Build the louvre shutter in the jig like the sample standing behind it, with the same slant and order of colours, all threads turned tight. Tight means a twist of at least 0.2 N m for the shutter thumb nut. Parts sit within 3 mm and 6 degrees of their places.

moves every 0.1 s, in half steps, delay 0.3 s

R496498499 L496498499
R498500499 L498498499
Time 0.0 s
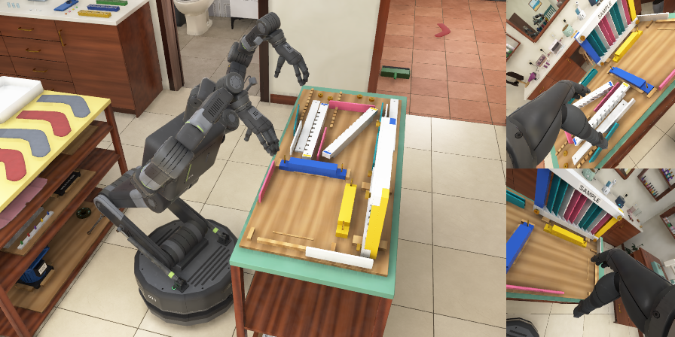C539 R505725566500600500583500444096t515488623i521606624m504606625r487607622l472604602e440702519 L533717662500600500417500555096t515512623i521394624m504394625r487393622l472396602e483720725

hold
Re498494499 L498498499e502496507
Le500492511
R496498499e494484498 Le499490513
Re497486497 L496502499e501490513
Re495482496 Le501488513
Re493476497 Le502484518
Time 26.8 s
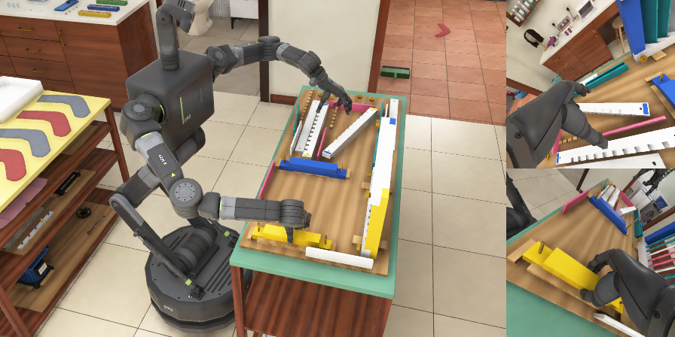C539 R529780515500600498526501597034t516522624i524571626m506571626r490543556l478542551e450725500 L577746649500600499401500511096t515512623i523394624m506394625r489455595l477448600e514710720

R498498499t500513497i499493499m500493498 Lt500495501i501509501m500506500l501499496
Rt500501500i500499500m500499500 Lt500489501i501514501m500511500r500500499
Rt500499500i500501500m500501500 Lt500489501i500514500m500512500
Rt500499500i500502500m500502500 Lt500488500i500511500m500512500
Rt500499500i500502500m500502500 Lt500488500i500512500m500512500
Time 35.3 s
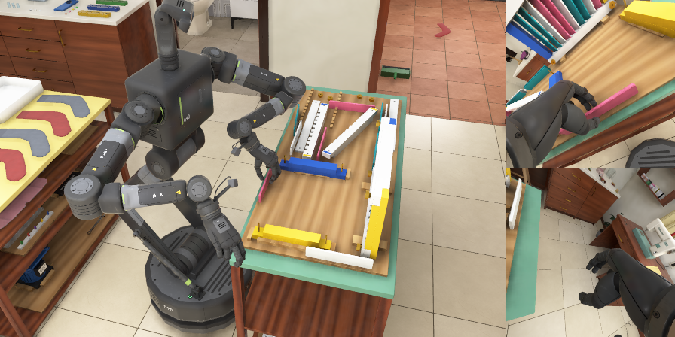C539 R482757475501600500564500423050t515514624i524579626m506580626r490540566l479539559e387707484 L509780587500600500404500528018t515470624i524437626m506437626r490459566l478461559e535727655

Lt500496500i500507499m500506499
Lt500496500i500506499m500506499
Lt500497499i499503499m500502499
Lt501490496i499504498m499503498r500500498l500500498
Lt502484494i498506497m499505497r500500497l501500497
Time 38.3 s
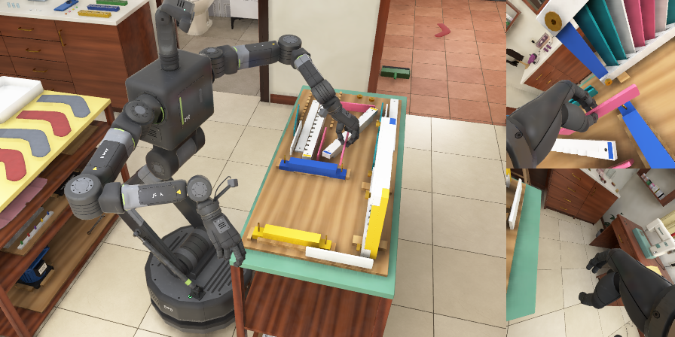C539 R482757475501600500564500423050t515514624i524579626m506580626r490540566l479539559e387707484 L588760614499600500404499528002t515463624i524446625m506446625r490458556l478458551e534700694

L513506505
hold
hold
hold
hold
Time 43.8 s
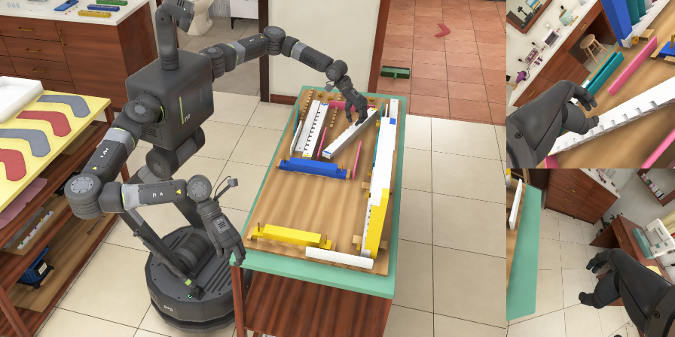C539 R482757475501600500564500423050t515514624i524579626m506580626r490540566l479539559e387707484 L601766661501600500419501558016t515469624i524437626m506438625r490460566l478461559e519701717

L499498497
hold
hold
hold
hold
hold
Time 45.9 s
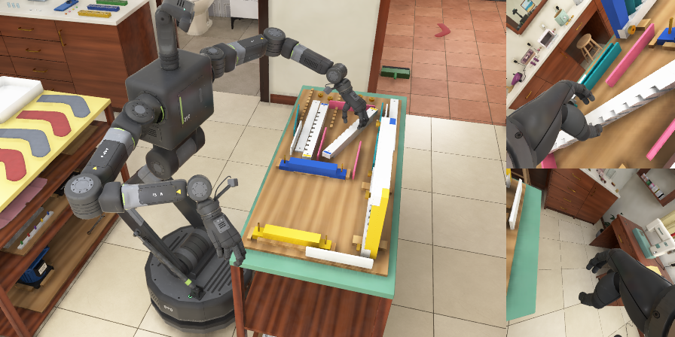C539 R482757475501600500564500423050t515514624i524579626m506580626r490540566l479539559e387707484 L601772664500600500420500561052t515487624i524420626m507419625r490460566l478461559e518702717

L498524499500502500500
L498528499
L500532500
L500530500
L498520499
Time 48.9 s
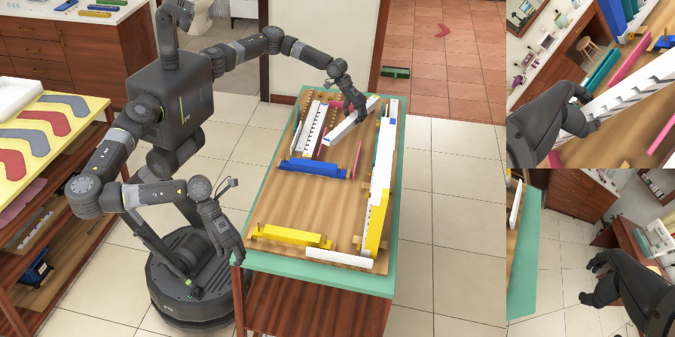C539 R482757475500600500564500423050t515514624i524579626m506580626r490540566l479539559e387707484 L600765663500600501423500564030t514477624i524432626m506431625r490460558l479460552e518701718

L455492451499540502500t502479495i499512497m499509497
L455492451500540500500t502478494
L455490449500540500500i498513497
L455490451500542500500
L455490451499540502500t503478494
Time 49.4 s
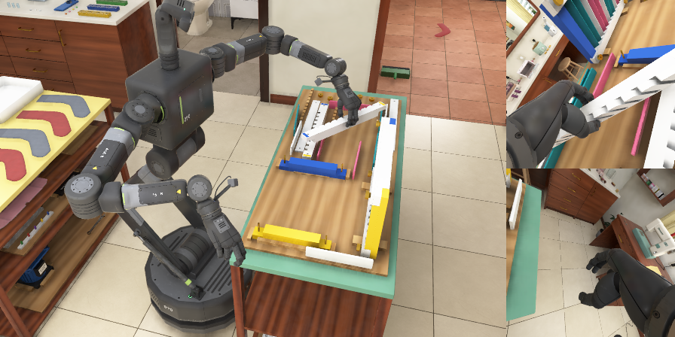C539 R482757475500600500564500423050t515514624i524579626m506580626r490540566l479539559e387706484 L590761652500600501447499585030t514477624i524432626m506431625r490458556l478458551e518700718

L455490451499540502500e515496484
L455490451500540500500
L455490451500540500500t503479495i498512497
L455490451500540500500
L455492451499540502500
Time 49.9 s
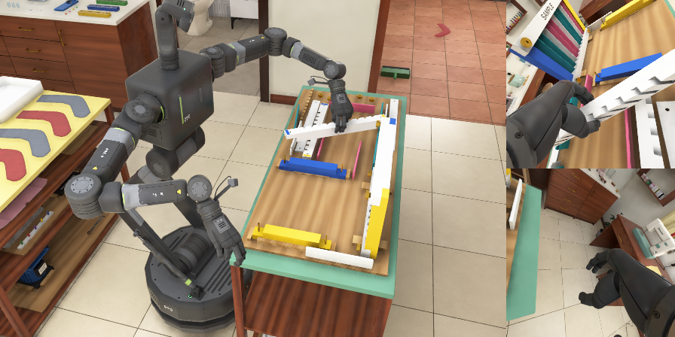C539 R482757475500600500564500423050t515514624i524579626m506580626r490540566l479539559e387707484 L579760639499600501480499598030t514477624i524432626m506431625r490458556l478458551e520701715

L455494451500540500500
L455494451500540500500t502480495m500508497
L455492451500540500500
L454494453499540502500t502481495e526502461
L456494453499540502500t502480495e523500462
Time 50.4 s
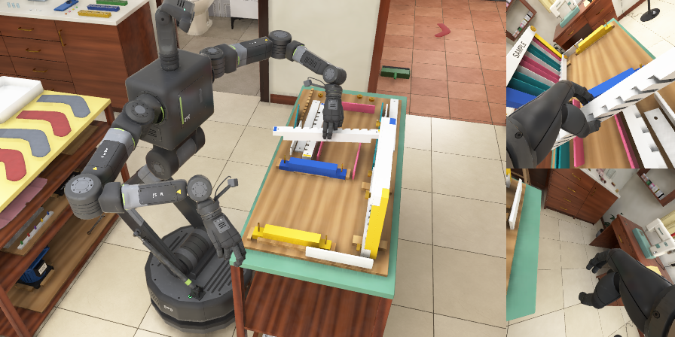C539 R482757475500600500564500423050t515514624i524579626m506580626r490540566l479539559e387707484 L568759627500600501514499599030t515477624i524432626m506431625r490458556l478458551e525702709

L456496453500540500500e525500456
L456496451500540500500e523504455
L456498451500540500500e522506453
L456496453500538500500e524502447
L454498453500540500500
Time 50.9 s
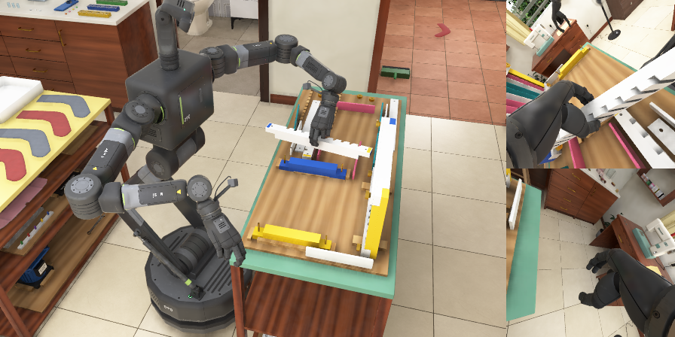C539 R482757475500600500564500423050t515514624i524579626m506580626r490540566l479539559e387707484 L557758615500600501548499588030t514477624i524432626m506431625r490458556l478458551e531702700

L454498453500540500500
L456498451500540500500
L454500453500540500500
L454502453500540500500
L454502453500540500500e513502432
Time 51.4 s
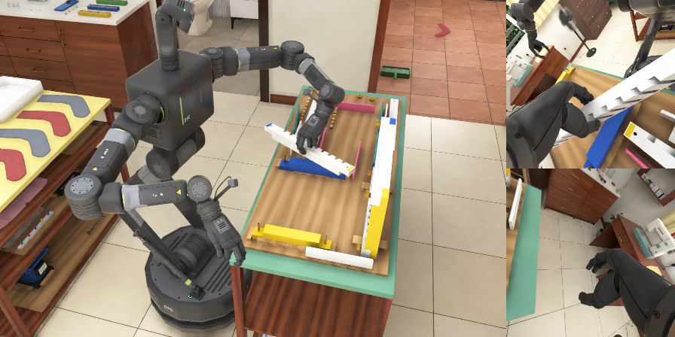C539 R482757475500600500564500423050t515514624i524579626m506580626r490540566l479539559e387707484 L546758603500600501575499567030t514477624i524432626m506431625r490458556l478458551e536704687

L456502453502540501500e510500429
L456500453500540500500e508502424
L455502455500538500500e504504427
L455502455500540500500e500502425
L453502454500540500500e498502420
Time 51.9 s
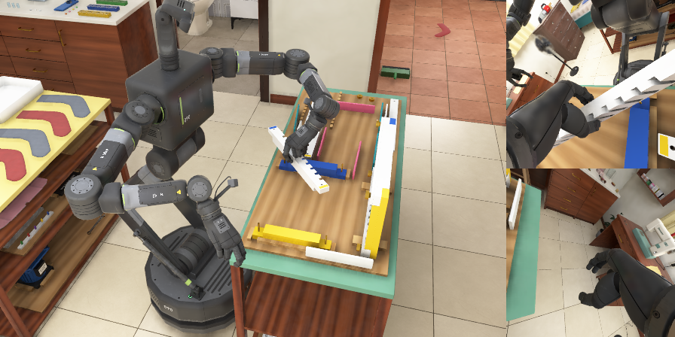C539 R482757475501600500564500423050t515514624i524579626m506580626r490540566l479539559e387707484 L535760590500600502593499537030t514477624i524432626m506431625r490458556l478458551e540705670

L456500453500540500500e494502421
L456502453500540500500e489502421
L456500453500540500500
L457502456500538500500
L458506458500536500500
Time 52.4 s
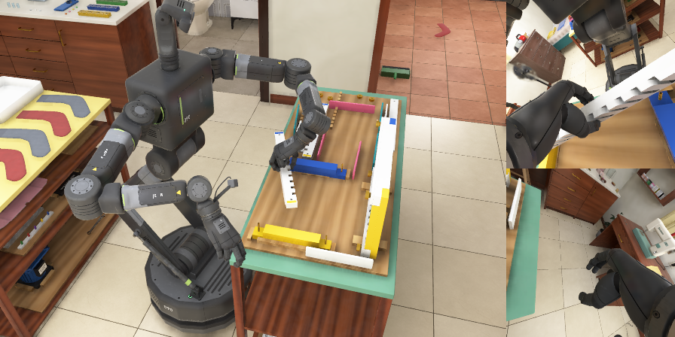C539 R482757475500600500564500423050t515514624i524579626m506580626r490540566l479539559e387707484 L524761578501600502600499503030t514477624i524432626m506431625r490458556l478458551e540706652

L467514468500530500500
L481526482500518500500
L493526495
L497514501
L499502502498500499500
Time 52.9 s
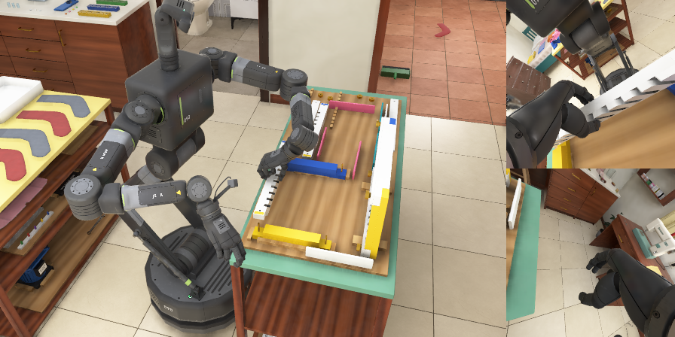C539 R482757474501600500564500423050t515514624i524579626m506580626r490540566l479539559e387707484 L515764568501600502596500474030t514477624i524432626m506431625r490458556l478458551e535707633

hold
hold
hold
hold
hold
hold
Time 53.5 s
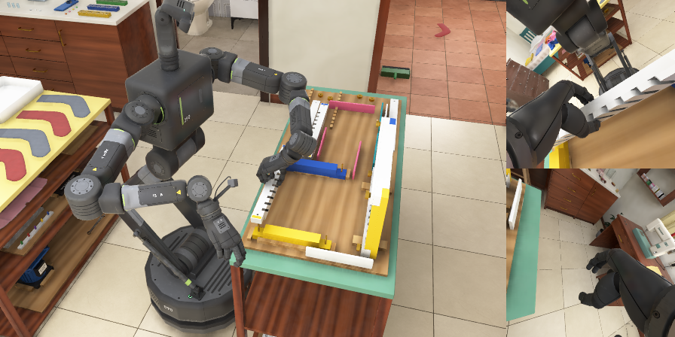C539 R482757475501600500564500423050t515514624i524579626m506580626r490540566l479539559e387707484 L514767567501600502596499472030t514477624i524432626m506431625r490458556l478458551e534710631

L499496504
L500494506
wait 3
L499504504502498501500
L498510506504498500500
L498512506504498500500e497500492
L498510506504498500500
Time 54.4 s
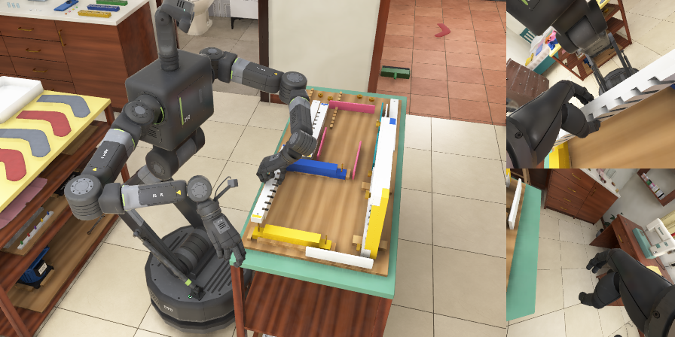C539 R482757475501600500564500423050t515514624i524579626m506580626r490540566l479539559e387707484 L515767568501600502596499472030t514477624i524432626m506431625r490458556l478458551e534710632

L499504504
hold
hold
hold
hold
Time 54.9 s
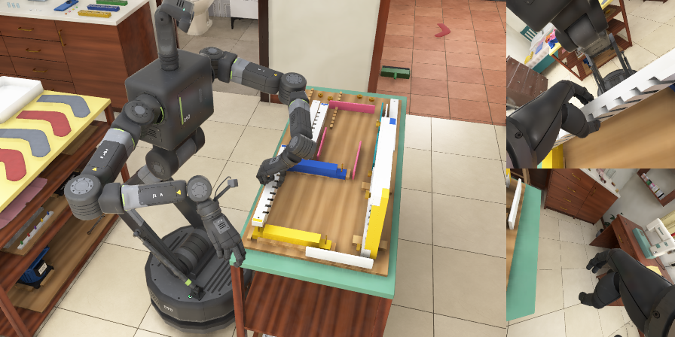C539 R482757475501600500564500423050t515514624i524579626m506580626r490540566l479539559e387707484 L514770568501600505597500474030t514477624i524432626m506431625r490458556l478458551e534710631

Lt502481495i499511497m499507498
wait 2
L499500504
L499504504
L501506503
L502502501499500502500
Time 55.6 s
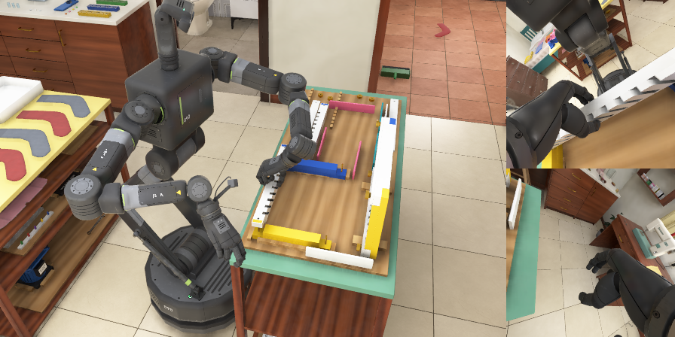C539 R482757475501600500564500423050t515514624i524579626m506580626r490540566l479539559e387707484 L514770568501600505597500474031t514477624i524432626m506431625r490458556l478458551e534710631

L499500502
L495498502
L496500505
L499500504
L501504503
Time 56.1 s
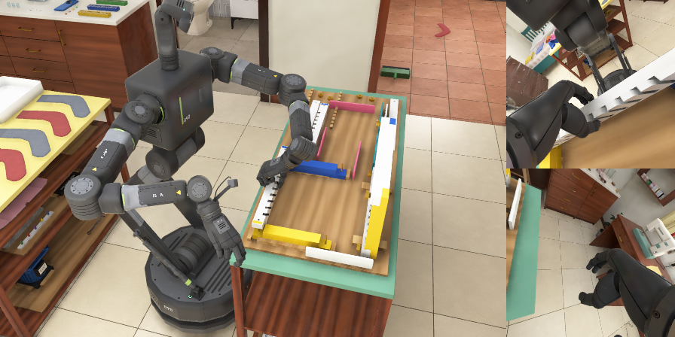C539 R482757475501600500564500423050t515514624i524579626m506580626r490540566l479539559e387707484 L514771568500600505597501474031t514477624i524432626m506431625r490458556l478458551e534711631

L499506502
L499508502
L499506502
L499504502
hold
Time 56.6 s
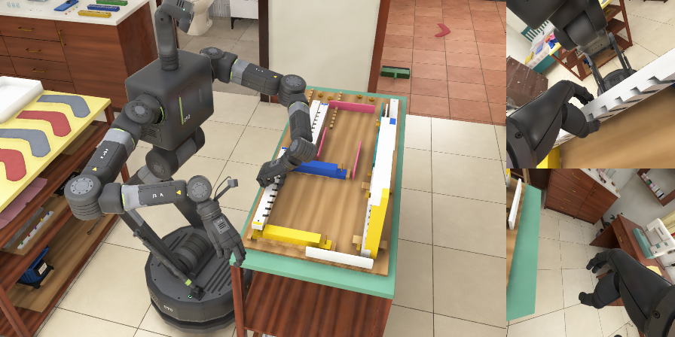C539 R482757475501600500564500423050t515514624i524579626m506580626r490540566l479539559e387707484 L514773568500600505597501474031t514477624i524432626m506431625r490458556l478458551e533712631

hold
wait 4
L500500504497500501500t503471491i498516495m500512496
L500506504495500502500t504467488i498519493m500515494
L500510504495500502500t504465487i498520493m500516494
L500510504496500500500
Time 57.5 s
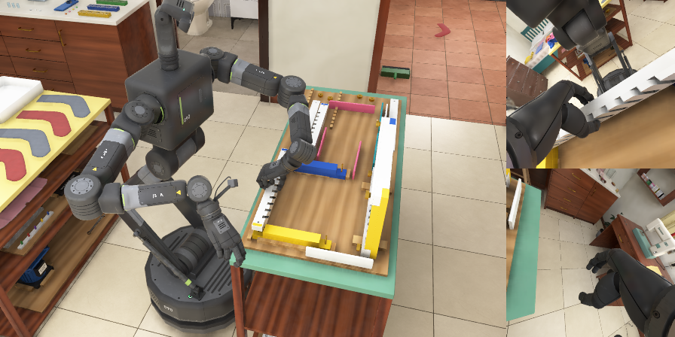C539 R482757475501600500564500423050t515514624i524579626m506580626r490540566l479539559e387707484 L514774568500600505597501474031t514477624i524432626m506431625r490458556l478458551e533713630

L500508504m499516494
L499506504
L499502502
hold
hold
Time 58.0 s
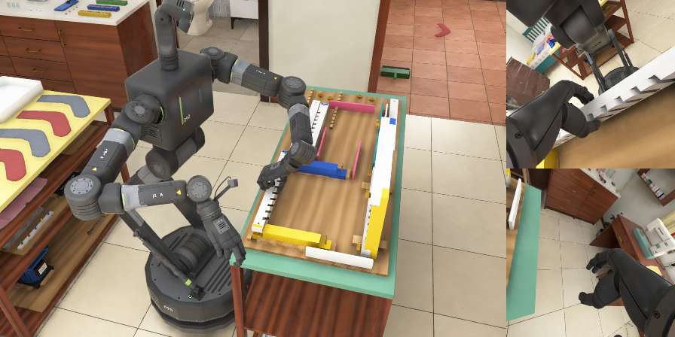C539 R482757475501600500564500423050t515514624i524579626m506580626r490540566l479539559e387707484 L514777569499600502597501474029t514477624i525432626m507431625r490458556l478458551e533715632

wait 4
L499496502
L498496499
hold
hold
L499498502
hold
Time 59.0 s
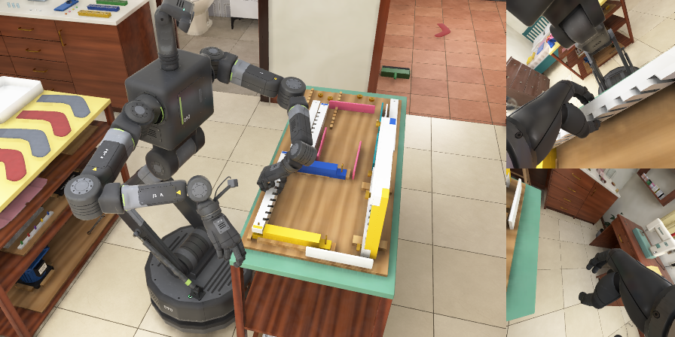C539 R482757475501600500564500423050t515514624i524579626m506580626r490540566l479539559e387707484 L514778568499600502597501474029t514477624i525432626m506432625r490458556l478458551e533715632

L500500504
hold
hold
hold
hold
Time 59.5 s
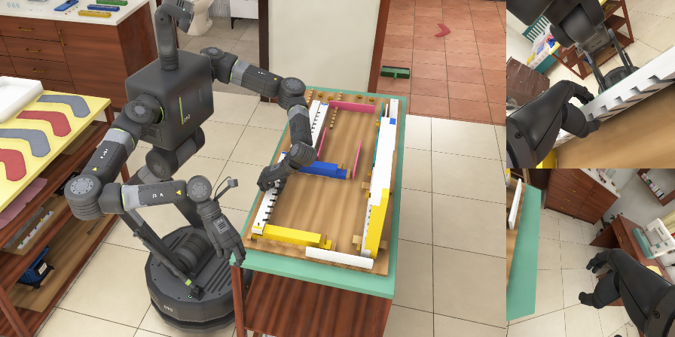C539 R482757475501600500564500423050t515514624i524579626m506580626r490540566l479539559e387707484 L514778568499600502597501474029t514477624i525432626m506432625r490458556l478458551e533716632

hold
hold
L499492504497500501500
L499486504
L499484502496500500500
L497484501
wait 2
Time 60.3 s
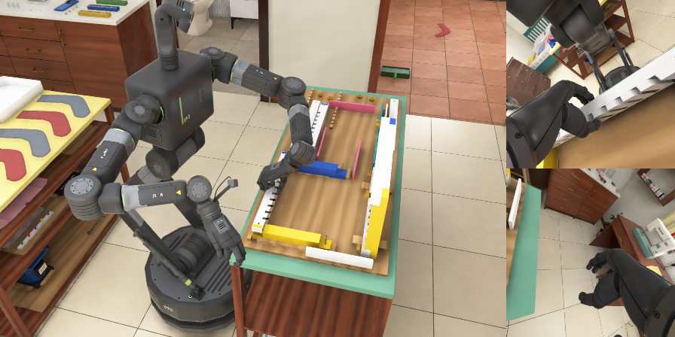C539 R482757475501600500564500423050t515514624i524579626m506580626r490540566l479539559e387707484 L514777569499600501597502474029t514477624i525432626m506432625r490458556l478458551e533716633

Lt505465488
hold
hold
hold
hold
L499500502498498499500
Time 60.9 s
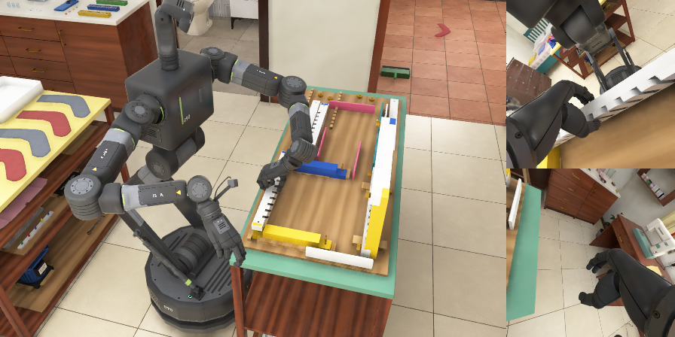C539 R482757475501600500564500423050t515514624i524579626m506580626r490540566l479539559e387707484 L514776568499600500597501474030t515477624i525432626m506432625r490458556l478458551e534715633

L499504504499498497500
L500506504e502496501
L500504504
hold
L499498502
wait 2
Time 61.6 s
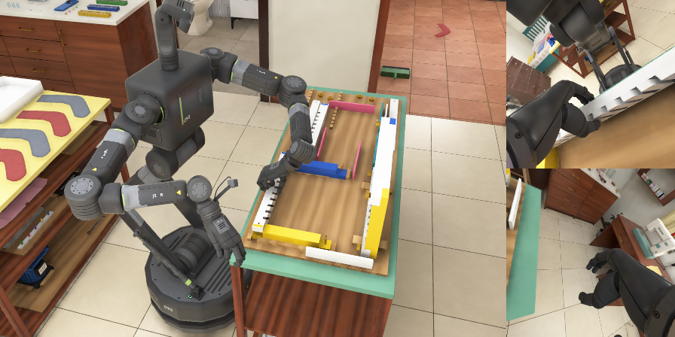C539 R482757475500600500564500423050t515514624i524579626m506580626r490540566l479539559e387707484 L514777569500600500597500475030t515477625i525432626m506432625r490458556l478458551e534715634

Lt505464487
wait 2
L499508502
L497518501
L497522503
L499514502
L499506502
hold
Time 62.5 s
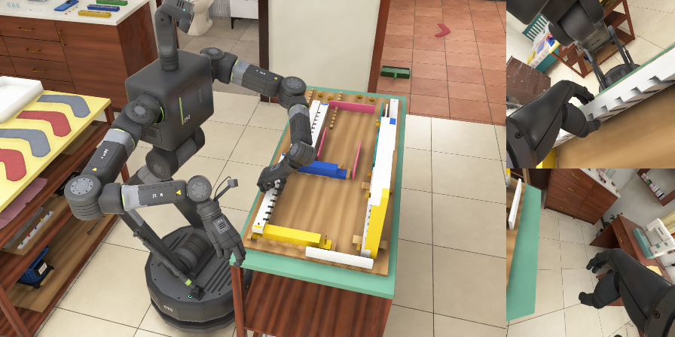C539 R482757475501600500564500423050t515514624i524579626m506580626r490540566l479539559e387707484 L514780568500600500597500475029t515477625i525432626m506432625r490458556l478458551e534716633

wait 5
L499500504t503481495i498510497m500508497
Lt501500500i500501500m500501500
Lt500501500i500499500m500499500
L501500503t500501500i500498500m500498500
Lt500501500i500498500m500498500
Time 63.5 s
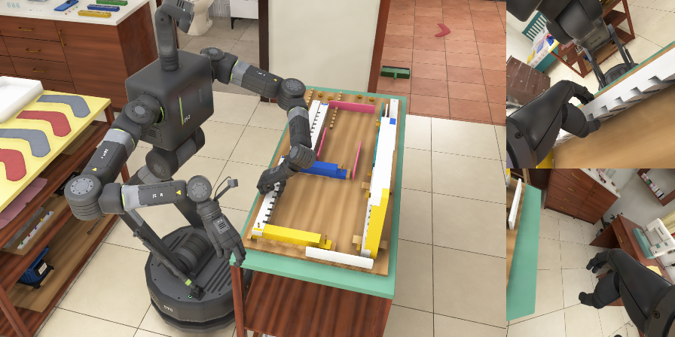C539 R482757475501600500564500423050t515514624i524579626m506580626r490540566l479539559e387707484 L514782568500600499597500475030t515477625i525432626m507431625r490458556l478458551e533717633

Lt500502500i500497500m500497500
Lt500507500i500492500m500492500r500500503l500501503
Lt500505500i499493500r500501504
Lm500496500r500503504l501502506
Lt501500500r500501505l500501504
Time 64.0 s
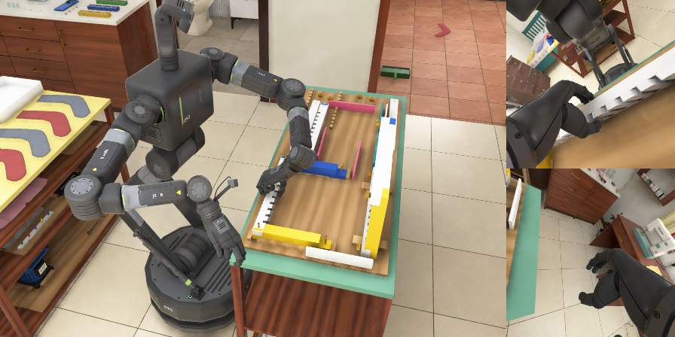C539 R482757475500600500564500423050t515514624i524579626m506580626r490540566l479539559e387707484 L514782568500600500597500475037t514481625i525428626m507428626r490458556l478458551e533717633

L499488502r500501505l500500503
L499468502t500499500r500500504l500500502
L499450502t500499500
L499442504r500500502e509468505
L502442507499494502500r500500501l500500501e511468515
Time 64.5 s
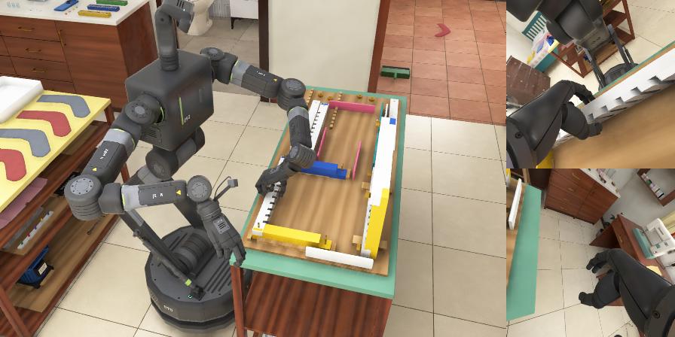C539 R482757475501600500564500423050t515514624i524579626m506580626r490540566l479539559e387707484 L514781568500600500597500475047t515485625i524422626m507422626r490460564l478460557e533717633

L509446516500484500500e515472529
L516460525500472500500e518480549
L521476534500464500500l501501501
L523490536499460502500
L524492537500460500500
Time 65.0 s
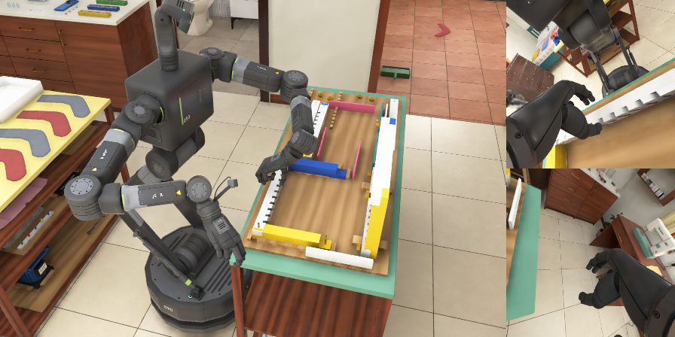C539 R482757474501600500564500423050t515514624i524579626m506580626r490540566l479539559e387707484 L515768570500600499598500482046t515484625i524422626m507422626r490460566l478460559e536711636

L524492537500460500500
L524492537500458500500
L523494536500458500500
L523494536500460500500e502490567
L524494537500460500500
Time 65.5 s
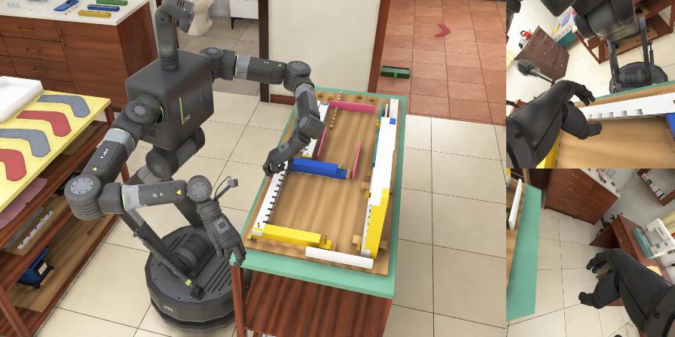C539 R482757475501600500564500423050t515514624i524579626m506580626r490540566l479539559e387707484 L521765578500600499599500516046t515484625i524422626m507422626r490460566l479461560e540709653

L524492537500460500500
L524492537500458500500
L524494537498460499500
L524494537498460499500
L523494536500460500500
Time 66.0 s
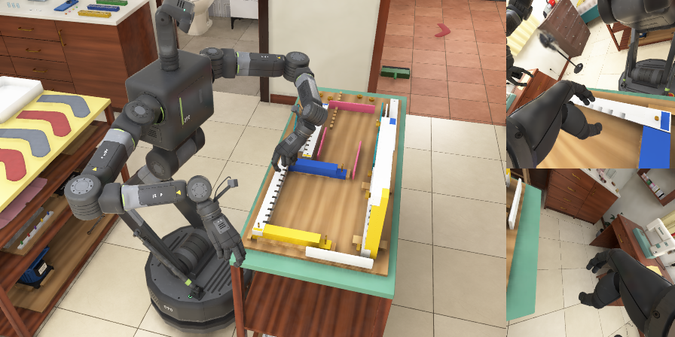C539 R482757475500600500564500423050t515514624i524579626m506580626r490540566l479539559e387707484 L527764587500600500587500549046t515484625i524422626m507422626r490460566l479461560e540708670

L523494536500458500500e484486558
L525494535500458500500e482484558
L525494535500460500500e481486555
L523496536500460500500e479488554
L524496537500460500500
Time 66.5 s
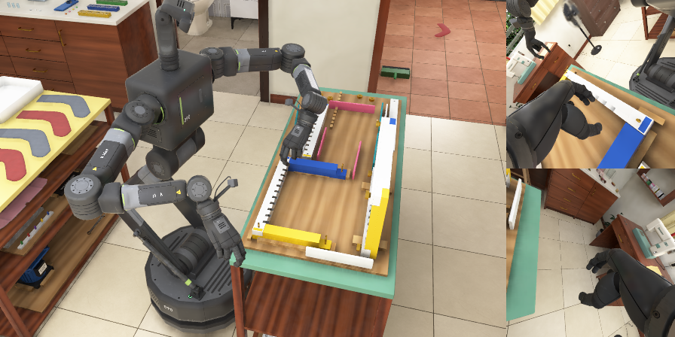C539 R482757475501600500564500423050t515514624i524579626m506580626r490540566l479539559e387707484 L533763596501600500564500577046t515484625i524422626m507422626r490460566l479461560e537706686

L524496537500458500500
L523496534500460500500
L523498534500460500500
L525498535500460500500
L524500537500458500500
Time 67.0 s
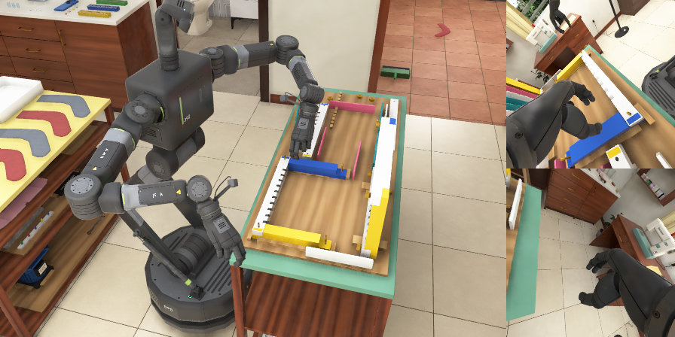C539 R482757475501600500564500423050t515514624i524579626m506580626r490540566l479539559e387707484 L540762604501600500533500594046t515484625i524422626m507422626r490460566l479461560e532703699

L523500534500460500500
L523502534500460500500
L525500535500460500500
L523502534500458500500
L525502535500458500500
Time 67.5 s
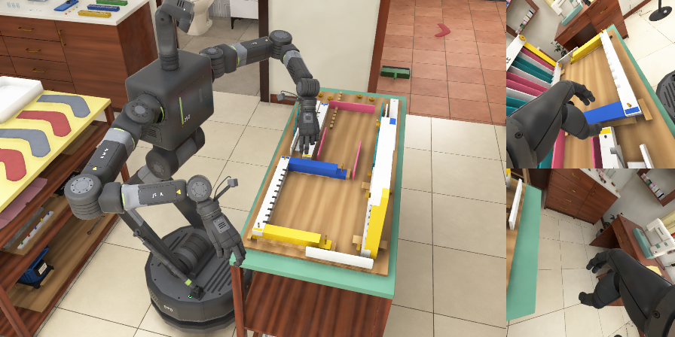C539 R482757475501600500564500423050t515514624i524579626m506580626r490540566l479539559e387707484 L546762613501600500499500600046t515484625i524422626m507422626r490460566l479461560e525702709

L523504534500460500500
L525504535500460500500
L523504534500458500500
L525502535500458500500
L525502535500458500500
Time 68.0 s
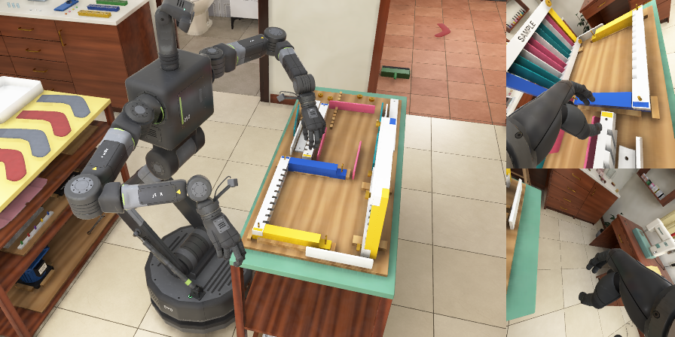C539 R482757475501600500564500423050t515514624i524579626m506580626r490540566l479539559e387707484 L552763622500600500464500593046t515484625i524422626m507422626r490460566l479461560e520701716

L525502535500460500500
L523504534500460500500
L523504534500460500500
L523504534500458500500
L523504534500458500500
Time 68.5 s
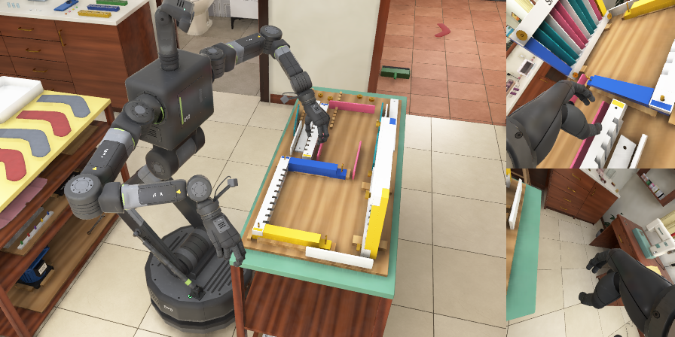C539 R482757475501600500564500423050t515514624i524579626m506580626r490540566l479539559e387707484 L558764630500600500434500575046t515484625i524422626m507422626r490460566l479461560e515701721

L524504533500458500500
L524504533500460500500
L524502533500462500500e503492499
L519502529500468500500e501496498
L516500521500476500500e503496497
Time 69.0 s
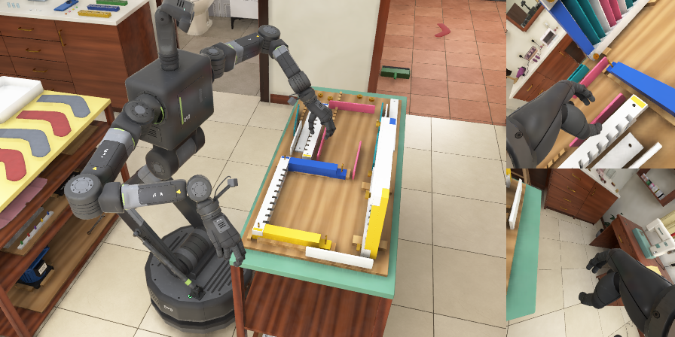C539 R482757475501600500564500423050t515514624i524579626m506580626r490540566l479539559e387707484 L564766639500600500412500547046t515484625i524422626m507422626r490460566l479461560e513701722

L508502512502486501500e503500497
L505500504
hold
hold
hold
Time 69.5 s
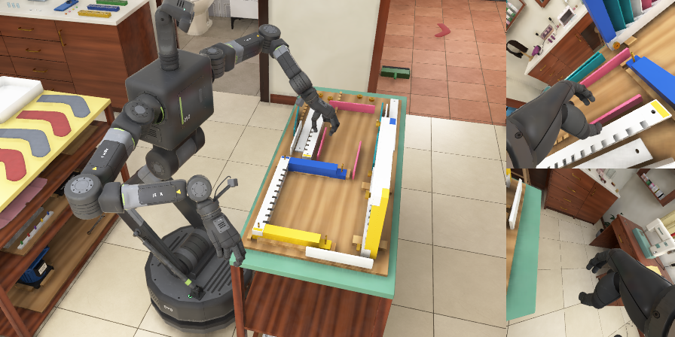C539 R482757475501600500564500423050t515514624i524579626m506580626r490540566l479539559e387707484 L568766644500600500404500527046t515484625i524422626m507422626r490460566l479461560e514701722

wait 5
L499500497
hold
hold
hold
L500502500t500497500i500504500m500503500
L502506501t500491500i500510500m500509500
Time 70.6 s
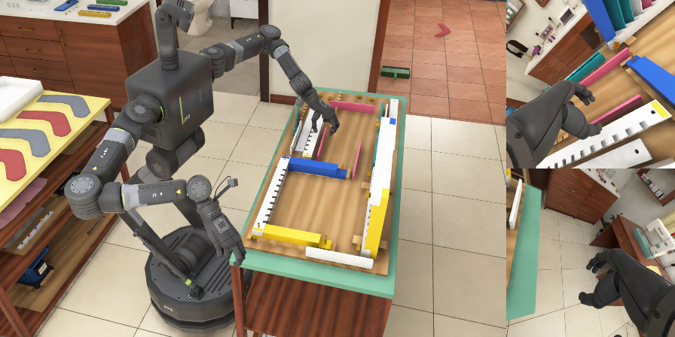C539 R482757475501600500564500423050t515514624i524579626m506580626r490540566l479539559e387707484 L568767644500600500404500527046t515484625i524422626m507422626r490460566l479461560e514701722

L502508501t500488500i500514500m500513500
L500508500t500489500i500507500m500511500
L500508500t500495499i500505499
L500508500t500499499i499503499m499502499
L500510500t500496499i499505499m499503499r500500499l500500499
L500512500t500499500i500501500m499500500r500499500l500499500
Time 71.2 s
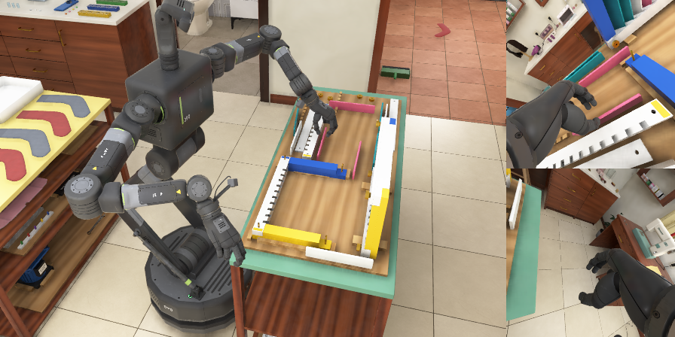C539 R482757475501600500564500423050t515514624i524579626m506580626r490540566l479539559e387707484 L568768644500600500404500527022t515472625i524434626m507435626r490460566l479461560e514701722

L500514500t500499500i500501500m500501500
L500516500t500494498i500503499m500503498r500500498l500500499
L499522502t500500501i500499500m501499500r500501500l500501500
L499528502t500501501
L500532500r500500501l500500501
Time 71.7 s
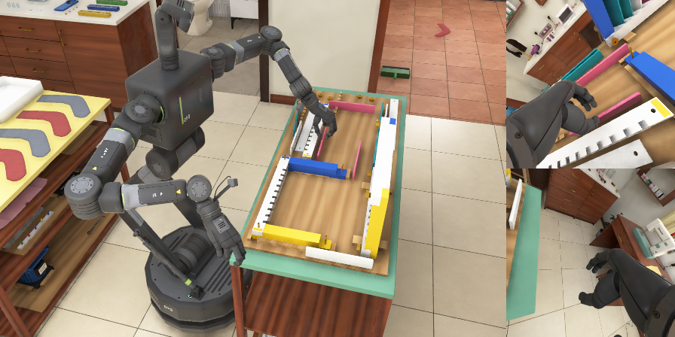C539 R482757475501600500564500423050t515514624i524579626m506580626r490540566l479539559e387707484 L568771644500600500404500527016t515470624i524438625m506438625r490459566l479460559e515702721

L501530498498500499500
L500518500
hold
hold
hold
